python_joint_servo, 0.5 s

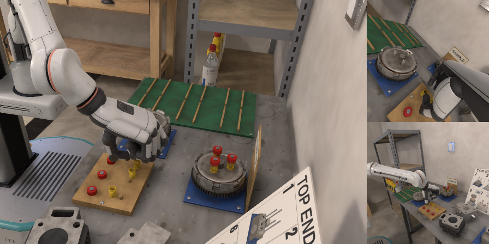R joints 50 39 67 21 75 -105, 613 -445 844, 5 1 -100, 95 30 5, 16, tips 24 40 155, 24 93 156, 9 62 106, -14 57 94, -30 55 85. Torso joints 335. Camera 804 -1033 1374, -12 82 -56, 98 17 5
arm.servo_j([0.881, 0.683, 1.171, 0.364, 1.308, -1.835])
arm.gripper.move(0.016)
arm.move_thumb(0.024, 0.040, 0.155)
arm.move_index(0.024, 0.093, 0.156)
arm.move_middle(0.009, 0.062, 0.106)
arm.move_ring(-0.014, 0.057, 0.094)
arm.move_little(-0.030, 0.055, 0.085)
torso.move(0.335)

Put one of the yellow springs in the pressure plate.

arm.servo_j([0.884, 0.693, 1.201, 0.397, 1.276, -1.870])
arm.move_thumb(0.024, 0.041, 0.154)
